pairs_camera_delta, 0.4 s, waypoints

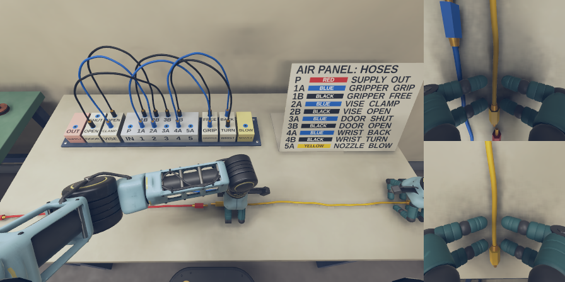R 578 199 656, 0 58 81, 1 -81 58, 16, tips 19 -16 109, 19 16 109, -19 16 109, -19 -16 109. L 64 202 655, 0 58 81, 0 81 -58, 16, tips 19 16 109, 19 -16 109, -19 -16 109, -19 16 109. Base. Head 0 54. Camera 643, 0 -58 -81

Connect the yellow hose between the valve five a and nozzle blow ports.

R: position x=+0 y=+1 z=+1 rotation rx=-0.1 ry=+0.0 rz=+0.0 grip=-13 thumb thumb_x=+0 thumb_y=+7 thumb_z=+0 index index_x=+0 index_y=-7 index_z=+0 middle middle_x=+0 middle_y=-7 middle_z=+0 ring ring_x=+0 ring_y=+7 ring_z=+0 | L: position x=+0 y=+1 z=+1 rotation rx=+0.0 ry=+0.0 rz=+0.0 grip=-11 thumb thumb_x=+0 thumb_y=-6 thumb_z=+0 index index_x=+0 index_y=+6 index_z=+0 middle middle_x=+0 middle_y=+6 middle_z=+0 ring ring_x=+0 ring_y=-6 ring_z=+0 | base forward=+0 left=+0 turn_left=+0.0
